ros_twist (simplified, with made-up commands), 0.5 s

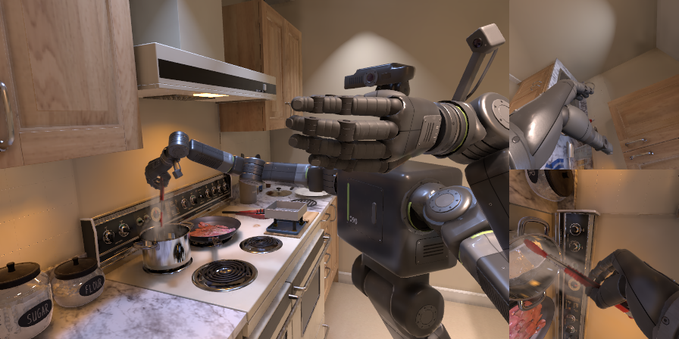R 580 -541 328, -16 -69 -70, 99 -10 -12, 5, tips 16 33 123, 21 55 125, 4 53 123, -13 52 120, -27 50 108. L 395 371 578, 83 -53 17, -55 -83 11, 96, tips 15 12 123, 21 -106 124, 4 -106 125, -13 -107 122, -28 -104 102. Base. Camera 550 687 567, -26 -95 -16, -96 27 -4

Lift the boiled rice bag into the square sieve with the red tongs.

right_twist: {linear: {x: 0.000, y: 0.000, z: 0.000}, angular: {x: 0.00, y: 0.00, z: 0.00}}
right_gripper: {position: 0.000}
right_thumb: {thumb_x: 0.000, thumb_y: 0.000, thumb_z: 0.000}
right_index: {index_x: 0.000, index_y: 0.000, index_z: 0.000}
right_middle: {middle_x: 0.000, middle_y: 0.000, middle_z: 0.000}
right_ring: {ring_x: 0.000, ring_y: 0.000, ring_z: 0.000}
right_little: {little_x: 0.000, little_y: 0.000, little_z: 0.000}
left_twist: {linear: {x: 0.000, y: 0.000, z: 0.000}, angular: {x: 0.00, y: 0.00, z: 0.00}}
left_gripper: {position: 0.096}
left_thumb: {thumb_x: 0.000, thumb_y: 0.000, thumb_z: 0.000}
left_index: {index_x: 0.000, index_y: 0.000, index_z: 0.000}
left_middle: {middle_x: 0.000, middle_y: 0.000, middle_z: 0.000}
left_ring: {ring_x: 0.000, ring_y: 0.000, ring_z: 0.000}
left_little: {little_x: 0.000, little_y: 0.000, little_z: 0.000}
cmd_vel: {linear: {x: 0.000, y: 0.000}, angular: {z: 0.000}}
